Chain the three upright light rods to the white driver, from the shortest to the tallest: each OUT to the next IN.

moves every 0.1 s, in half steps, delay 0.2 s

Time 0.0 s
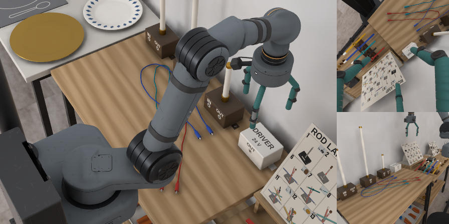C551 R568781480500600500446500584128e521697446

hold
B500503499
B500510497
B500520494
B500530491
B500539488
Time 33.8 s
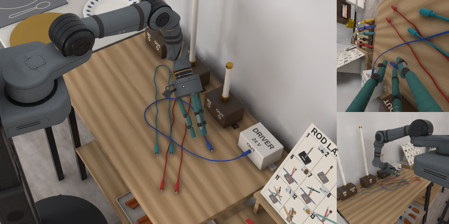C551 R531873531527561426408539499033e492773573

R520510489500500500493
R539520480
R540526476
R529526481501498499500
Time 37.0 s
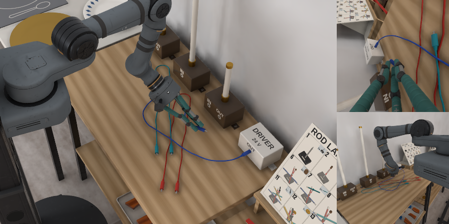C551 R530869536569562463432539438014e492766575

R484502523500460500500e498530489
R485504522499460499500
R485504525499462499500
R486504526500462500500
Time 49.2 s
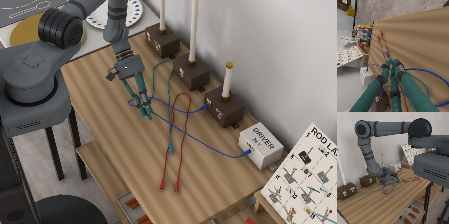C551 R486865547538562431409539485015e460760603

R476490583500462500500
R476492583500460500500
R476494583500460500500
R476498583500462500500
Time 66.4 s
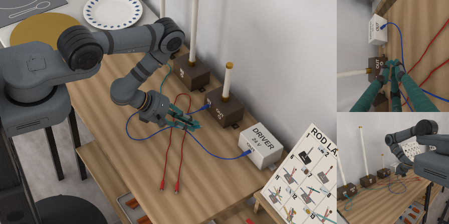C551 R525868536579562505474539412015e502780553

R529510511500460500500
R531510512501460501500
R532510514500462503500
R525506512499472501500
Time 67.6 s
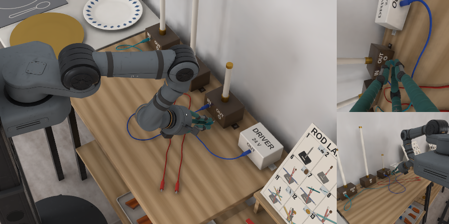C551 R537873541567561543521540411015e513773516

R515500519498502504500
R516500520498502504500
R512498516497502503500
R511498509
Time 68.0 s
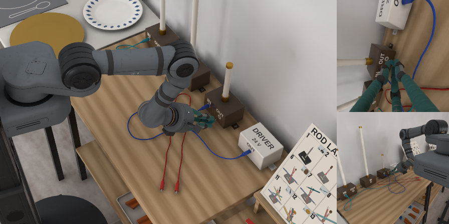C551 R540873544566562541519539410015e512772519

R511498506
R512498508501500499500
R514500509
R514500509503500497500
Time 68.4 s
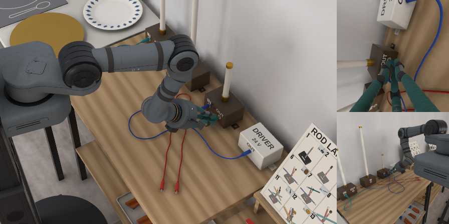C551 R542872546566563540518538410015e512770522

R519498512502500496500
R524498514502498496500
R526496516503498494500
R526496516
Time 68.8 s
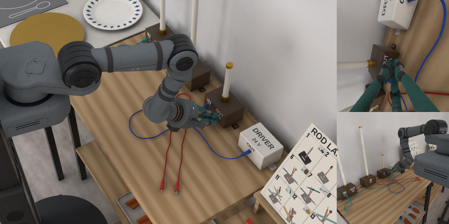C551 R543872547566563540518539410015e512770523

R525496515502500493500
hold
hold
R524494514
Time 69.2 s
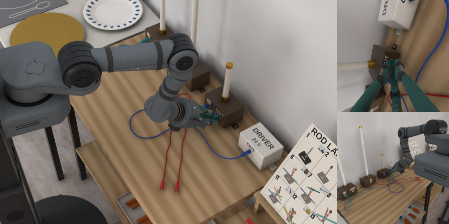C551 R544872547566563541518539410015e512769523

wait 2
R512498508502500496500
R503500500500500500500
R500502500
R499502499
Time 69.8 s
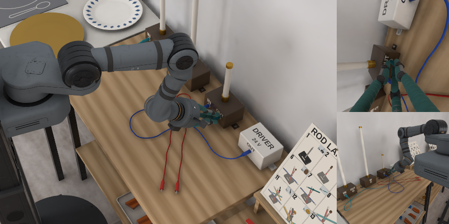C551 R544872547566563540518539410015e512769523

hold
hold
hold
R497502497500500500510
R497502497500500500507
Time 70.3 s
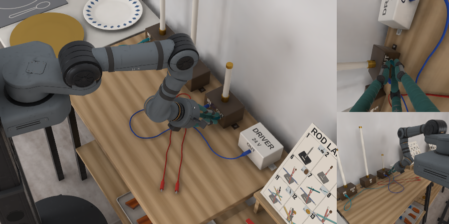C551 R544872547566563540518539410015e512769523

R499500499
hold
R497496500
R485484490499506501500
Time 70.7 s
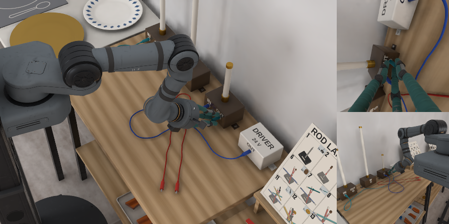C551 R544873547566563540518539410022e512770523

R471474481500514500500
R468474478500524500500
R474480478500532500511
R478484479500538497500
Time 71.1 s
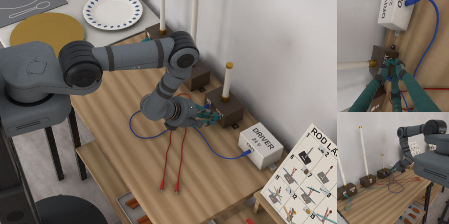C551 R540870545568563537514539409022e512768525

R478486477500540497500
R478488474499540499500
R480490472499540499500
R481492471500540497500
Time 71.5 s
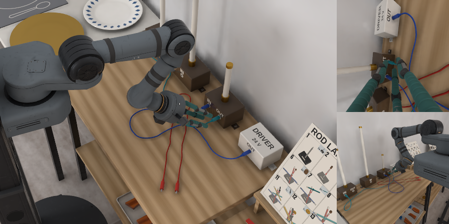C551 R535866540575563519490539408033e508769540

R483494472500540497500
R481494471500538500500
R481494471500538500500
R480496470500540500500
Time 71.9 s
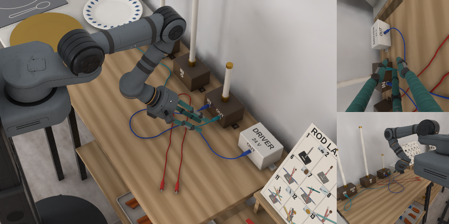C551 R532864534578563500468539413033e502769555

R481498471499540499500
R483500470497538500500
R484502471499538501500
R483502470500540500500
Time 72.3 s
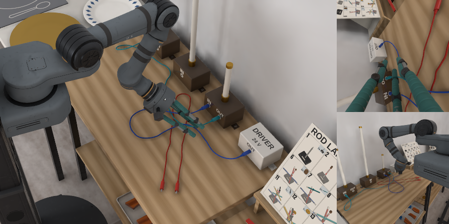C551 R527863527574563475443539428033e497766566

R483502470500538500500
R484504471500538500500
R484506471500538500500
R483508470500538500500
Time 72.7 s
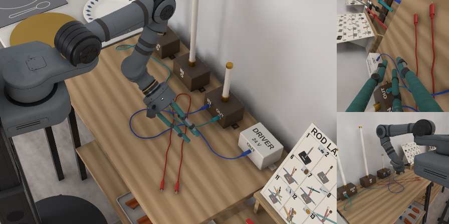C551 R524863520564562455425539447033e495763570

R484508471501538501500
R484510471501538501500
R485510473500538500500
R484512471500538500500
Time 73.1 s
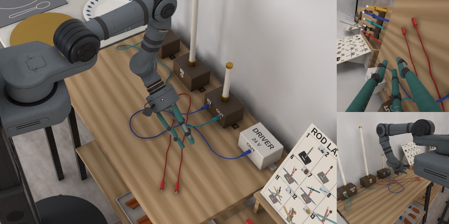C551 R520865514549562439413539470033e496761569

R485512473500536500500
R486512470500536500500
R486512470500538500500
R488514470500538500500
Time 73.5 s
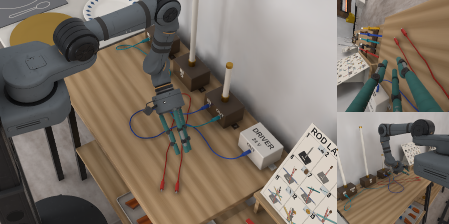C551 R517867508530562427408539495033e499762565

R490516471500536500500
R488516470500536500500
R488516470501536499500
R494516476501528499500
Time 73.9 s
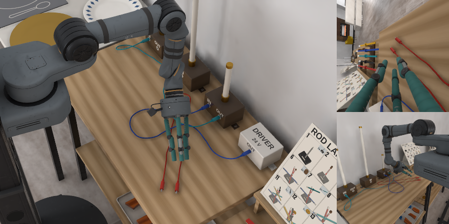C551 R514870501508562422410539521033e503765557

R496514481500516500500
R499510490500508500500
R499506493
hold
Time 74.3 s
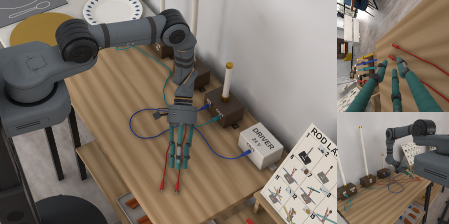C551 R512873496493562422416539539033e506770550

hold
hold
R499506476500500500493
R499512452
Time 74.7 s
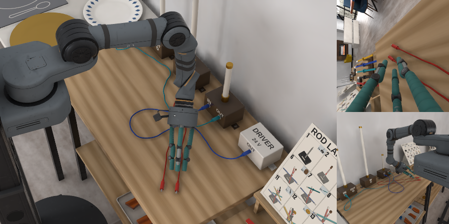C551 R512874495491562422417539541033e506771549

R498518445500502500500
R497522459
R498520477
R500516492
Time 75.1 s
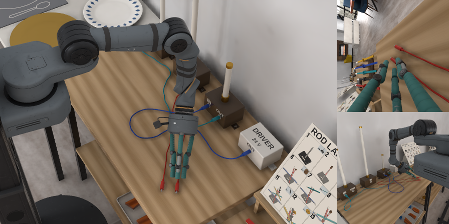C551 R512877487490562422417539541026e508772542

R501510499
R500506500
R500506500499500499474
hold
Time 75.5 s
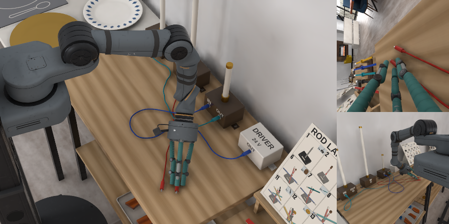C551 R512880484490562422418539541026e509776540

hold
hold
hold
hold
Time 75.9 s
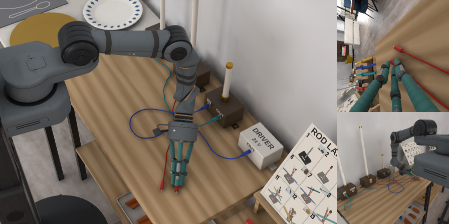C551 R512880484490561421418540541016e508777540

hold
hold
hold
hold
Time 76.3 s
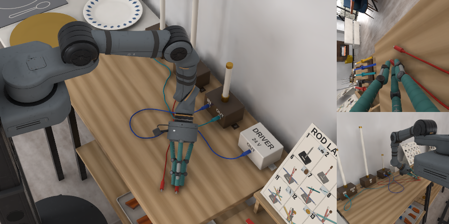C551 R512880484491561421418540541015e508777540

R498472504501492501500
R494444514501484501500
R484436542500474500500
R474448568497468500500
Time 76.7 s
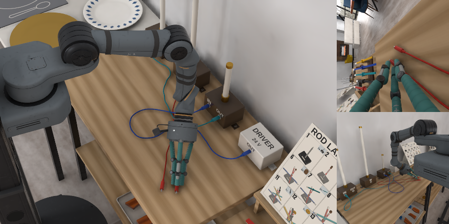C551 R512879484492561421417539539015e509774541

R470464588497462500500
R470476594499462501500
R470486594499462501500
R471490592499462501500
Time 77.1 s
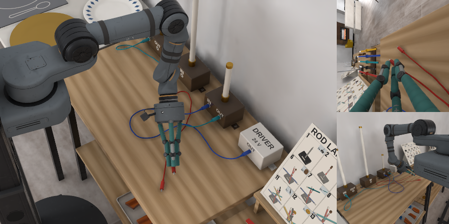C551 R507867497511562422410540519015e503762557

R470490594500462500500
R470490594500462500500
R470490594500462500500
R471490592500462500500
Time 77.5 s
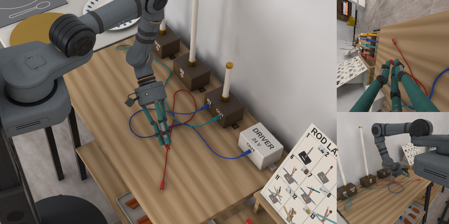C551 R502865515531561427408539495015e487761581

R471490592500460500500
R473492591499462501500
R473494594499462501500
R471496592500462500500
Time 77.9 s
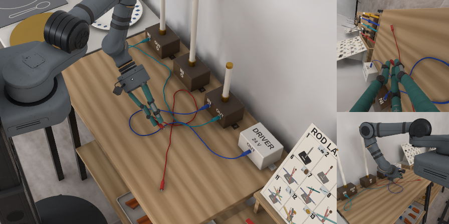C551 R495862538553561441415540466015e465761599

R473500591500460500500
R473504591500460500500
R474506592501460501500
R474508592501460501500
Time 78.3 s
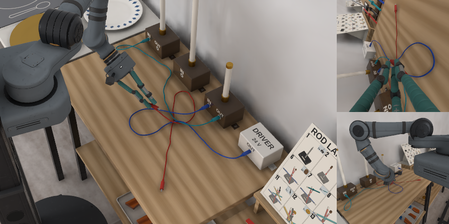C551 R489861558567561458428539442015e444761609

R476510591500462500500
R477512593500460500500
R476512591500460500500
R476514591501460501500
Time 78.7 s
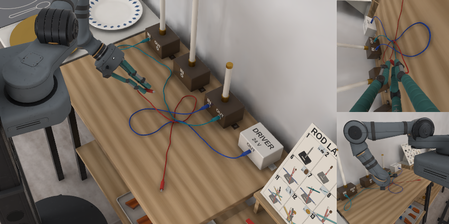C551 R483863575575562477445539426015e428762613

R476512591501460501500
R477512593501460501500
R478512591501460499500
R480512593501460499500
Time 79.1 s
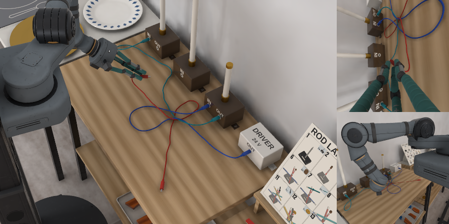C551 R477866597579562503472539412015e419764614

R484514591500460500500
R494514590501462501500
R510514581501464501500
R523514569500468500500
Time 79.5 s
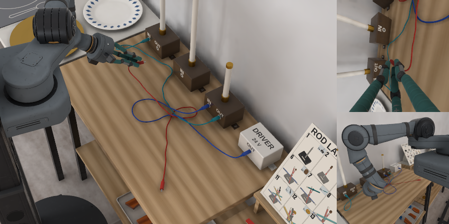C551 R473868614576561523496539408015e416766614

R527512543500478500500
R522506521501488501500
R515502508
R508502503
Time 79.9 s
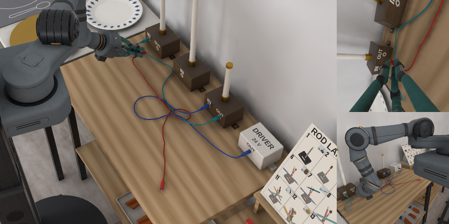C551 R476872631568561541519539410015e426768612

hold
hold
hold
R517500503
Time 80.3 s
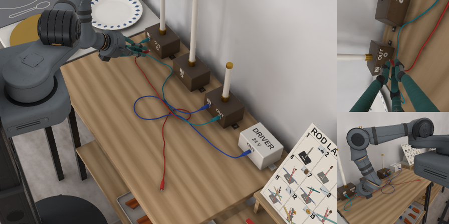C551 R478872633566562543521540411015e430768612

R529500508500498500500
R531500510
R524500511
R515500508
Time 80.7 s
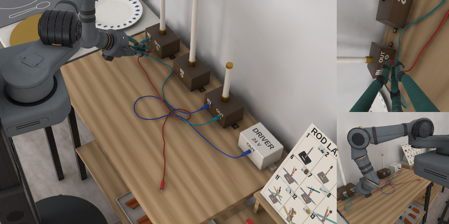C551 R481872633566562543521539411015e433768611

R511500506
R512498508
R514498509501500499500
R515498510
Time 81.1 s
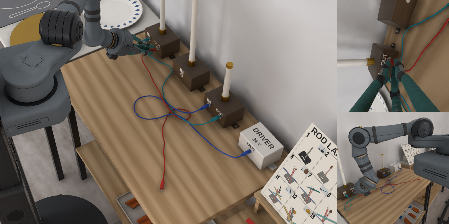C551 R485873635566562543522540411015e437768610

R519498512504502496500
R525498515
R528498518
R528496518506502495500
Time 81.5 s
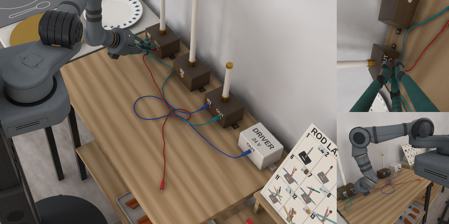C551 R486873636566562543521540411015e439768610

R524498514
hold
R524496514
hold
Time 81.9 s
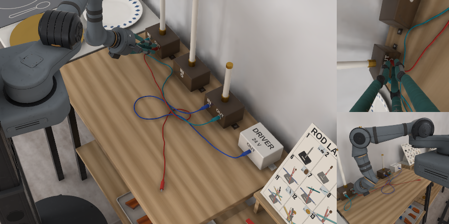C551 R487872637566561543521540411015e439768610

hold
R514498506501500499500
R504500502500500500500
R501502499
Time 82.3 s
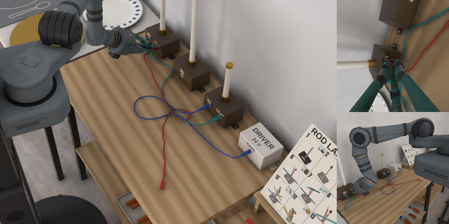C551 R487872637566561543521540411015e439768610

R500502497
hold
hold
R500502497497502500510
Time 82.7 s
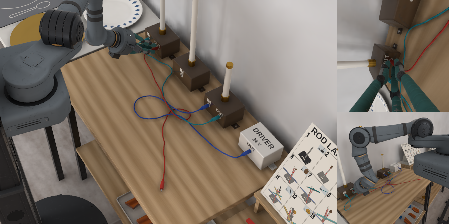C551 R487872637566561544522540411015e439768610

R499502499497502500507
hold
hold
R492490491500502500500
R474474475500506500500
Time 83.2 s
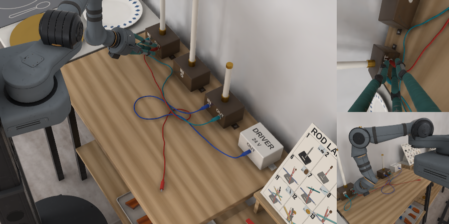C551 R487873636567562542521539410022e438768610

R466466455500516500500
R473468435501528499500
R487478422501538499511
R499486416500542500500
